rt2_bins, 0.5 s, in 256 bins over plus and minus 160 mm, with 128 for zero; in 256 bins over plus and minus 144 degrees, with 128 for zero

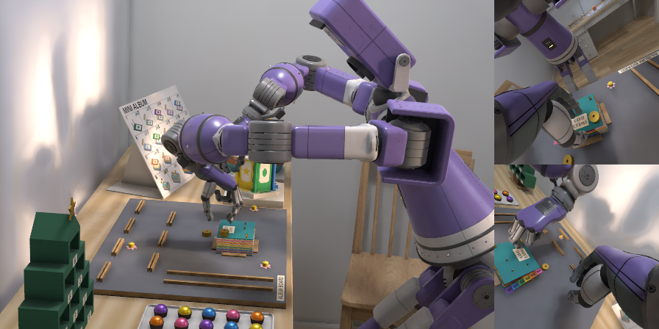R 478 -100 171, -1 1 -100, 91 42 -1, 13, tips 15 33 124, 23 61 125, 6 61 125, -10 41 66. L 489 86 100, -1 0 -100, 98 20 -1, 32, tips 15 -23 124, 24 -71 125, 6 -70 125, -10 -40 65. Base. Camera 365 1854 763, 4 -96 -28, -100 -5 6

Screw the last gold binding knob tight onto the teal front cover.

0 129 127 129 128 127 128 217 128 128 128 128 128 128 128 128 128 128 128 128 140 106 125 128 128 159 169 128 128 128 128 128 128 128 128 128 128 128 128 128 128 128
